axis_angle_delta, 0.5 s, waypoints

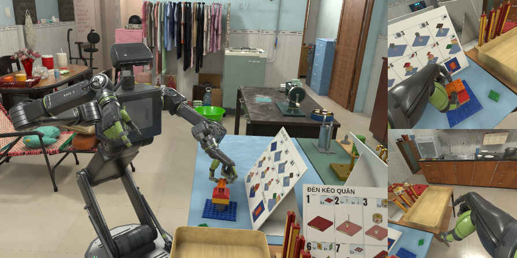R 527 -296 352, 50 41 -76, 64 -77 0, 54, tips 15 0 124, 14 94 125, 7 43 74, -10 40 66, -21 39 60. L 618 30 116, 23 -32 -92, -84 -54 -3, 16, tips 17 -25 107, 18 -67 108, 6 -45 62, -10 -43 56, -22 -42 50. Base. Camera 1384 -833 739, -69 64 -33, 67 74 3

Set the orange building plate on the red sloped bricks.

right position: 0.0 0.0 0.0; rotation: -0.29 -0.95 0.04 0.1; gripper: 5.4; thumb: 0.0 0.1 0.0; index: 0.0 0.0 0.0; middle: 0.0 0.0 -0.1; ring: 0.0 0.0 -0.1; little: 0.0 0.0 0.0
left position: 0.0 -0.2 -1.6; rotation: -0.11 0.40 0.91 3.3; gripper: 0.1; thumb: 0.0 -0.6 -0.3; index: 0.1 0.8 -0.4; middle: 0.0 0.0 0.0; ring: 0.0 0.1 0.0; little: 0.0 0.0 0.0
base: 0.0 0.0 0.0
